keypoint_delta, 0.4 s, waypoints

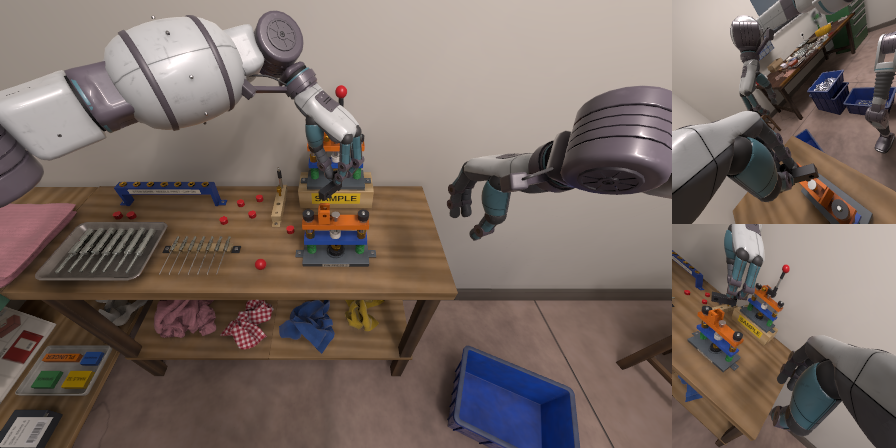R 248 374 372, 0 100 0, -17 0 98, 37, tips 21 30 153, 33 87 154, 9 87 155. L -1 358 498, 6 100 -2, -89 6 45, 4, tips 21 -44 153, 34 -69 155, 9 -67 154. Base. Head 0 46. Camera 619, 0 72 69, 100 0 0

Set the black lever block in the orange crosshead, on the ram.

R500501500501499496500499505t500500500i500500500m500500500 L538530497503500500485500492t501487496i498507497m499506497 B500500500
